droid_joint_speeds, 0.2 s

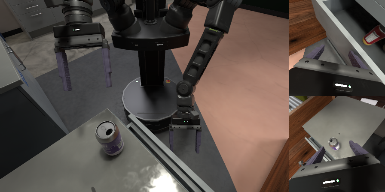R joints -60 43 -71 93 45 33 145, 694 -143 463, 65 8 -76, 13 -99 0, 96. L joints 10 67 9 87 44 -25 115, 708 156 90, 65 1 -76, 0 -100 -1, 95. Torso joints 535. Camera 967 33 729, -66 -7 -75, -5 100 -5

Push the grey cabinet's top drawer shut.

[-0.01, 0.00, 0.00, 0.01, 0.00, 0.00, 0.00, 0.13, -0.35, 0.24, -0.19, -0.52, 0.63, 0.18, -0.36, 0.13, 0.000]
